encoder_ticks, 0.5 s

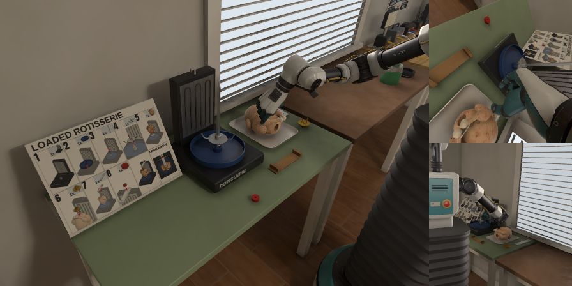R joints 0 50 107 35 -77 -16, 410 -492 978, -13 -44 -89, 90 32 -29, 28, tips 15 17 124, 15 76 125, 7 43 74, -10 41 66, -22 39 60. Torso joints 459. Base. Camera 1029 346 1609, -34 -73 -60, -91 42 1
2043,2613,3263,2450,1173,1863,28,15,17,124,15,76,125,7,43,74,-10,41,66,-22,39,60,459,0,0,2048

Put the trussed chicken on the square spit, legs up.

1977,2661,3319,2502,1144,1669,28,15,17,124,15,76,125,7,43,74,-10,41,66,-21,39,60,459,0,0,2048
